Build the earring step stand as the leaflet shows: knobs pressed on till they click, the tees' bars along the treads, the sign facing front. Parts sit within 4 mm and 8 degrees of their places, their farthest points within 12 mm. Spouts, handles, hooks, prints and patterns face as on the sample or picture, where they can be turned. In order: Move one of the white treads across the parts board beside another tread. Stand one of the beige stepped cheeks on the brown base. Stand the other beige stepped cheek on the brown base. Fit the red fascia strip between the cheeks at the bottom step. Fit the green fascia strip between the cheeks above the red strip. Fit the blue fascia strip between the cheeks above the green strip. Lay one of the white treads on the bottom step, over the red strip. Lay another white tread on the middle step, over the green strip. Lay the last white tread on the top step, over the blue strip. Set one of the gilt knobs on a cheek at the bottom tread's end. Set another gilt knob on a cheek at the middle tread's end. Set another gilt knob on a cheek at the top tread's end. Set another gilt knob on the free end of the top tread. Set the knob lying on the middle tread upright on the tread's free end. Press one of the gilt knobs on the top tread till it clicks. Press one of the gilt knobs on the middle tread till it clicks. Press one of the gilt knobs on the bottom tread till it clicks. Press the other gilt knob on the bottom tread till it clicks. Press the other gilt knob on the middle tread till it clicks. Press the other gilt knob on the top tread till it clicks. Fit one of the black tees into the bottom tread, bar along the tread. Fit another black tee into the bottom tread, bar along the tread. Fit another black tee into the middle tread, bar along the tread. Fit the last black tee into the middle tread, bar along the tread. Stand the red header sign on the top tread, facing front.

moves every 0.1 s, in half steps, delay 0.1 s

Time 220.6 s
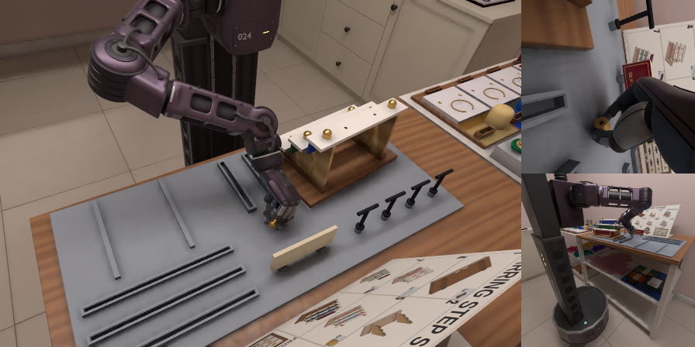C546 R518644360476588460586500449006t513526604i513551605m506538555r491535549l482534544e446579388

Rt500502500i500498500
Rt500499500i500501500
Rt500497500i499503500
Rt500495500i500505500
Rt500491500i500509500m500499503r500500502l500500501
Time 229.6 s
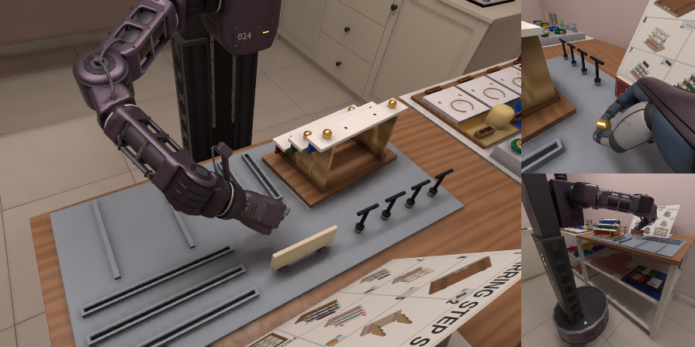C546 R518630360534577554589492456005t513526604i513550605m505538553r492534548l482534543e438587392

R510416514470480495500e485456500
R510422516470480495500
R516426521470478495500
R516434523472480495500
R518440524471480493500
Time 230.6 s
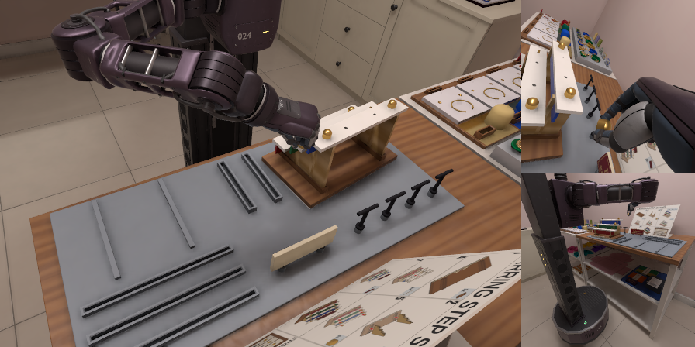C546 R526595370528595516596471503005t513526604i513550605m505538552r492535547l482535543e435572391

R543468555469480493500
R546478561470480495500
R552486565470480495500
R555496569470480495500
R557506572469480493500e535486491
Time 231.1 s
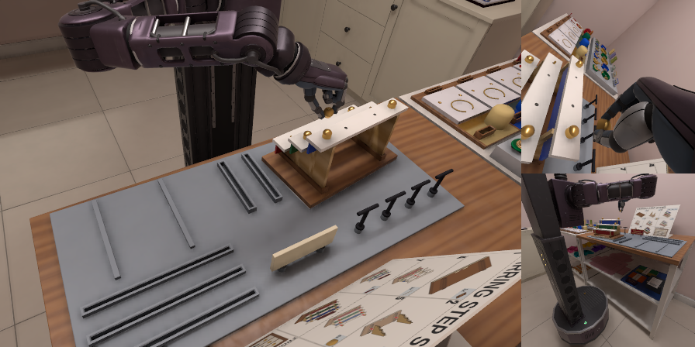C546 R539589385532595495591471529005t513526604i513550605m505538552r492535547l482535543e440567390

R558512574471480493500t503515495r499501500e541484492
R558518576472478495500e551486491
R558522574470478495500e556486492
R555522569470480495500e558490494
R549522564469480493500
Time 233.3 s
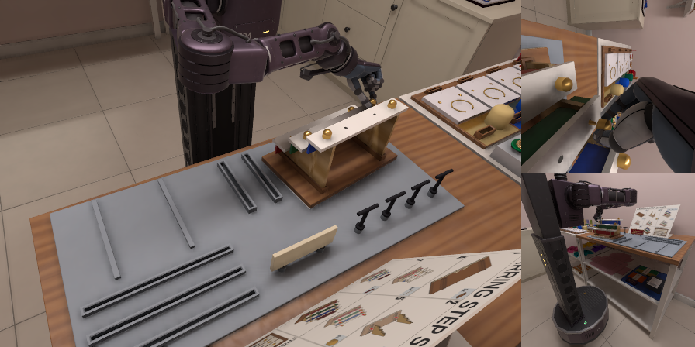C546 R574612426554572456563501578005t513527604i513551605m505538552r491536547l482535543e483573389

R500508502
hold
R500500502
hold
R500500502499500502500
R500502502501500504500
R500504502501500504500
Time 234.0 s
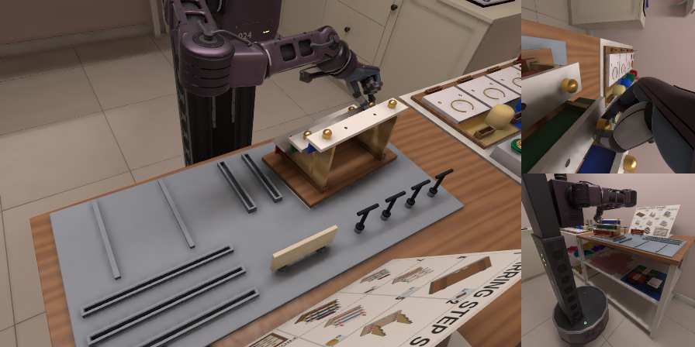C546 R574614426553573456563501578005t513527604i513551605m505538552r491536547l482535543e483574389

R500504502503500503500
R500504502501500504500
hold
R500502502500500502500
hold
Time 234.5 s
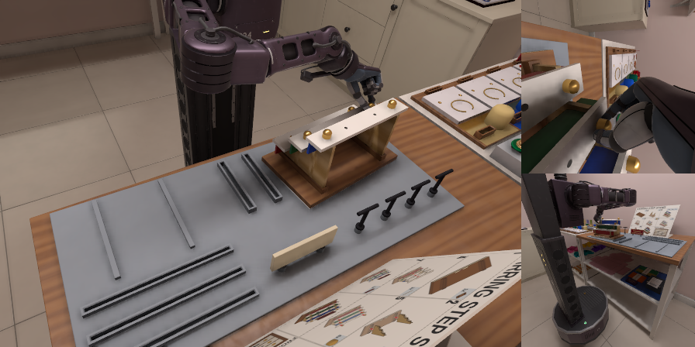C546 R574614426551575457563502578005t513527604i513551605m505538552r491536547l482535543e484573389

hold
Rt501511497i502489497
Rt501504499i501496499
Rt500499500i500501500
Rt500497500i500503500
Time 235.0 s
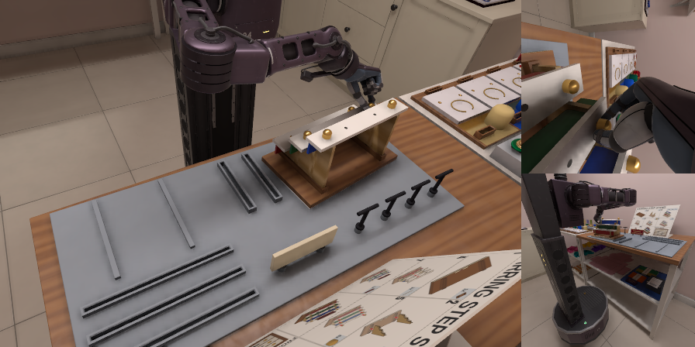C546 R574614426551575458563502578006t513526604i513551606m505538552r491536547l482535543e484573389

Rt500495500i500505500
Rt500489500i500512500m500499504r500500501l500500502
Rt500492500i500513500m500498506r500498505l500499503
Rt500496500i500512499m500500505r500499504l501498505
Ri500508499m500500505r501498504l500499503
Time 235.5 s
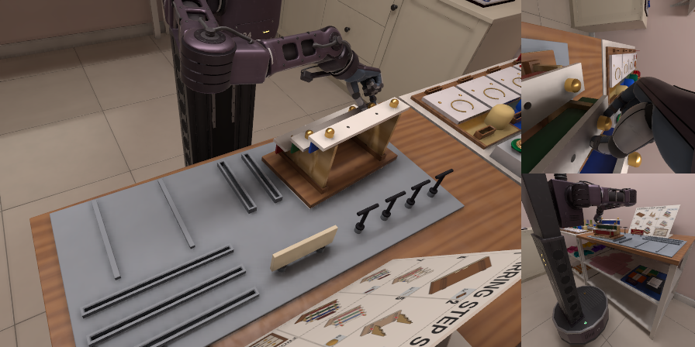C546 R574614426551575458563502578020t513517604i513561605m505537556r491535549l482534544e483573389

Ri500505500m500500504r500499503
Rl500500501
Rt501504500i501498501r500500502l501500503
Rt501509499i501491500m500500499r500501500l501500501
Rt501510498i501490499m500500497r500500497l501500498
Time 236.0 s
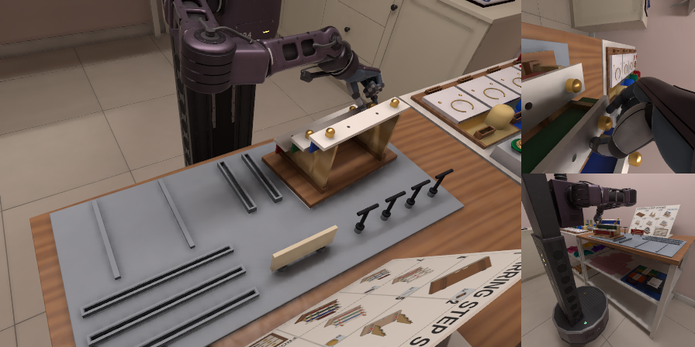C546 R574614426551575458563502578021t513518604i512567605m505537562r492534554l482533549e483573389

R502500501t500509498i501489499r500500497l501500498
R500486502t500503499m500500497l500500498
R500470502t499490502i499504501m500499503r500500502l500500501
R500464502i499507501m500500504r500500502e498462500
R500468502e498468500
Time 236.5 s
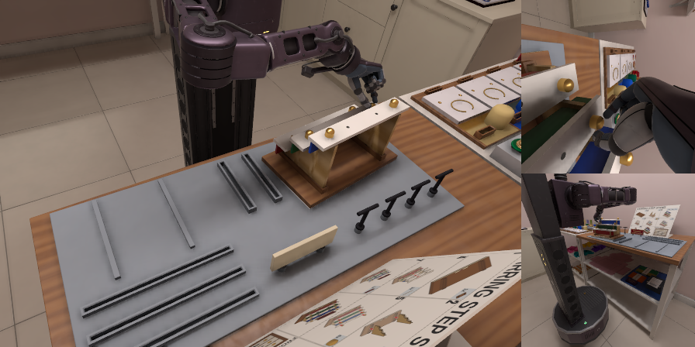C546 R574611426551575458563502578014t513521604i513560605m505536560r492533553l482533547e484570389

R500480502t500497500i500502500r500500502l500500501e498482500
Rl500500501
Rl500500501
Rl500500501
Rl500500501 B499500500
B491503500
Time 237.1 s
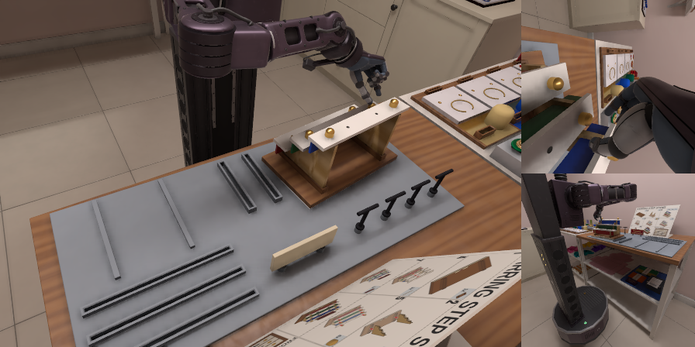C546 R574607426551575458563502578021t512516604i513563605m505537562r492533555l482533549e483566389

B477509500
B463514500
B453517500
B451518500
R500500500 B456517500
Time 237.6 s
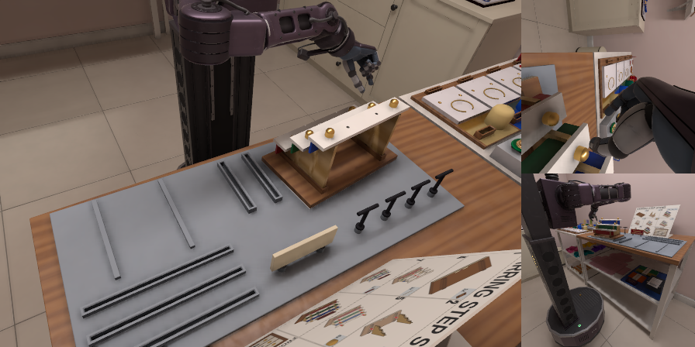C546 R571607441551575458562502578021t512516604i513563605m505537562r492533555l482533550e481566404

B467513500
B483506500
hold
hold
hold
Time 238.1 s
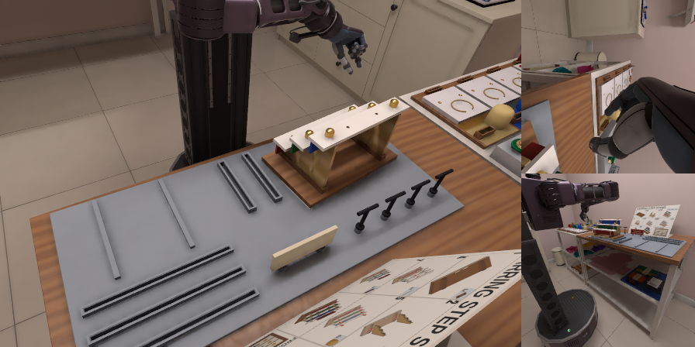C546 R568607457551575457563502578021t512516604i513563605m505537562r492533555l482533550e478566420

hold
hold
hold
hold
R499502502
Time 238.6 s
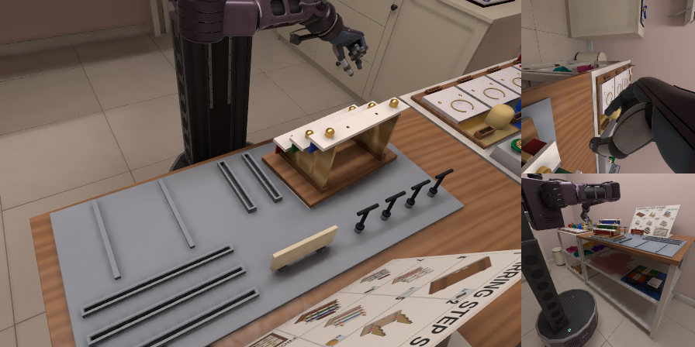C546 R568607456551575458563502578021t512516604i513563605m505537562r492533555l482533550e478566419

R485506512503496503500
R467514523504490507500
R443526537507482513500
R425536548511476518500
R418540552513474519500
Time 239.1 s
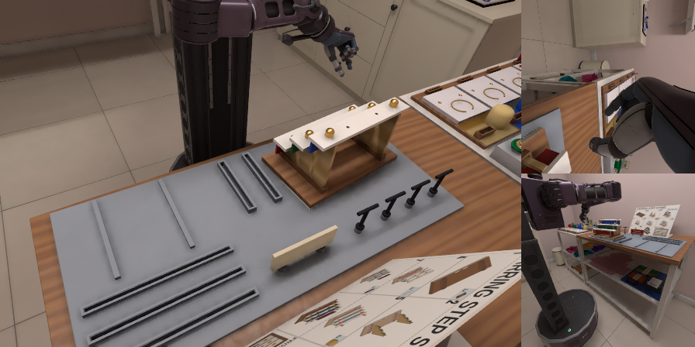C546 R561611461550579464557502582021t512516604i513563605m505537562r492533555l482533550e474566418

R417546554513474519500
R421558553514472521500
R429570547511472520500
R440584540507476513500
R451594535503482505500
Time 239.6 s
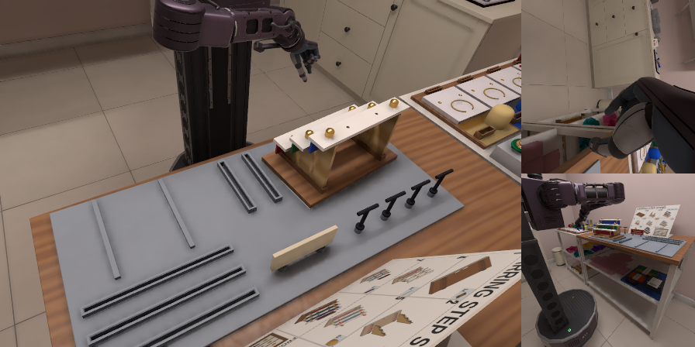C546 R540625474542589484535501594021t512516604i513563605m505537562r492533555l482533550e467570417

R462602528500484502500
R469606522500484500500e498566509
R474610519500484500500e501564512
R476610520500486500500e504564516
R477608522500486500500e509562518
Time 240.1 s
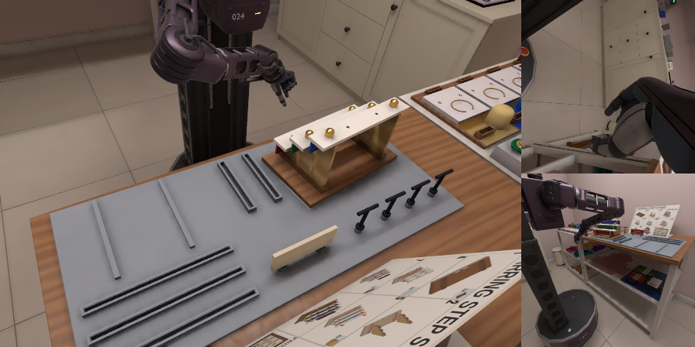C546 R530652481542590492520500598021t512516604i513563605m505537562r492533555l482533550e465588418

R475606523498486500500e509560520
R475604531498488500500e505570528
R473600542500492502500e498578533
R472598552
R473594558500498500500
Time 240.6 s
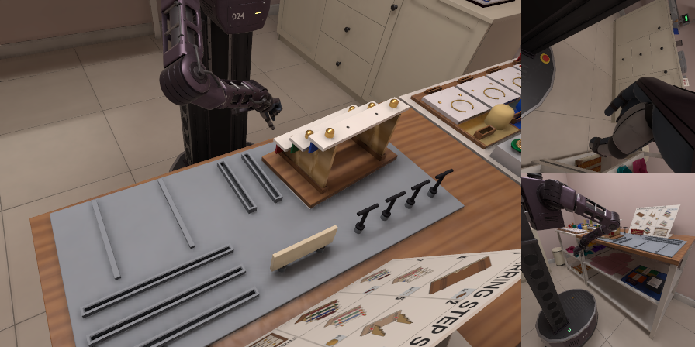C546 R523681489542591497509500600021t512516604i513563605m505537562r492533555l482533550e467607425

R474586560
R475578558
R483560546
R487540532
R494520516
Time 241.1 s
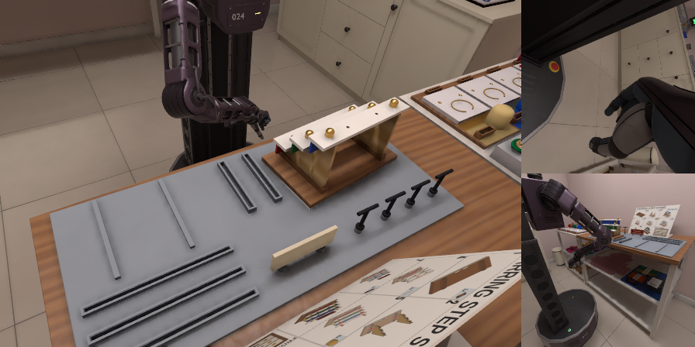C546 R517702503542591497508499600021t512516604i513563605m505537562r492533555l482533550e462627438

hold
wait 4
R502500500
hold
R502502500
hold
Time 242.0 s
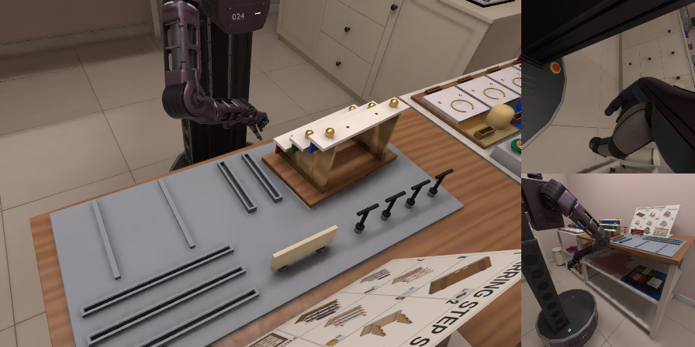C546 R516705505542591497508500600021t512516604i513563605m505537562r492533555l482533550e462629440

R502500500
hold
R500504502
R500514502e497516503
R500526502e496528501
R500536500e498538499
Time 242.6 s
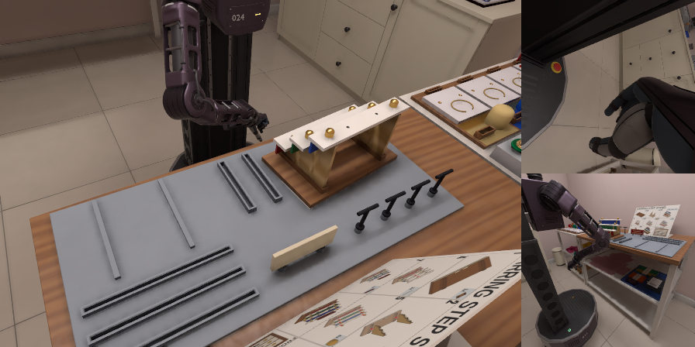C546 R516707505542591497508500600021t512516604i513563605m505537562r492533555l482533550e462630441

R502544500e500542500
R502552500e503546503
R500550502e503544503
R500544502e502542501
R500542500e500542500
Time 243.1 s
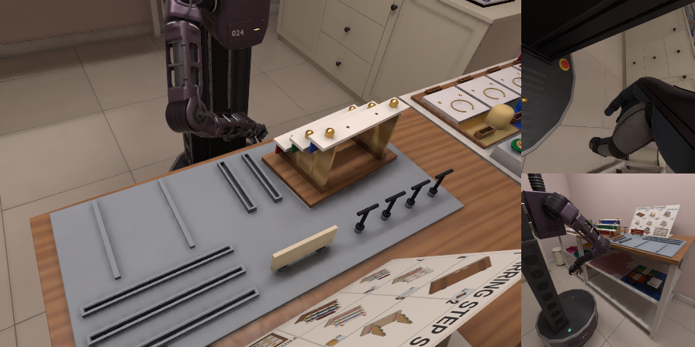C546 R516720505542591497508500600021t512516604i513563605m505537562r492533555l482533550e462641441

R500542500e500542500
R500540500e500540500
R502538501e500540500
R502540500e500542500
R500544500e500544500
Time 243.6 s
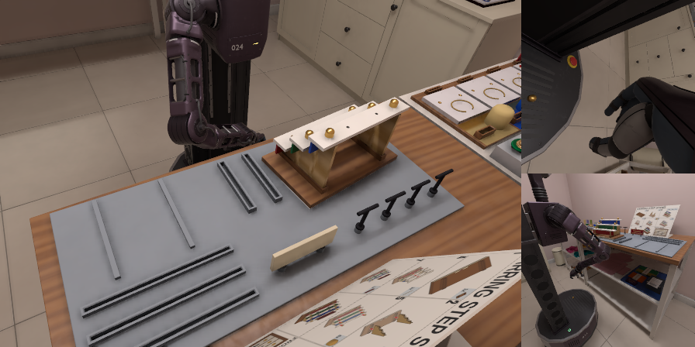C546 R516730505542591497508500600021t512516604i513563605m505537562r492533555l482533550e462652441

R500542500e500544500
R500542502e500544500
R502542501e500544500
R500542500e500544500
R500544500e500544500
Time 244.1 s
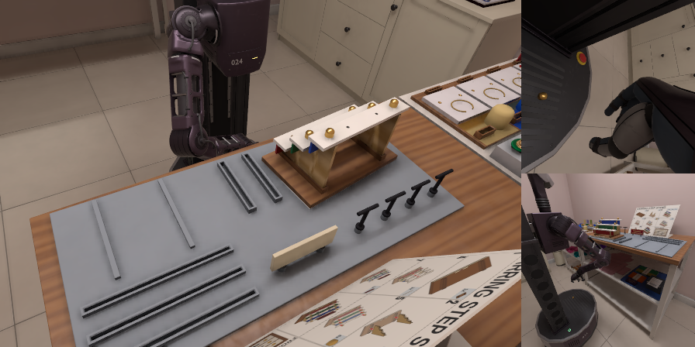C546 R516742505542591497508500600021t512516604i513563605m505537562r492533555l482533550e462663441

R500546500e500544502
R500544502e500542502
R500540502e500540500
R500538500e500540498
R502538500e500542498
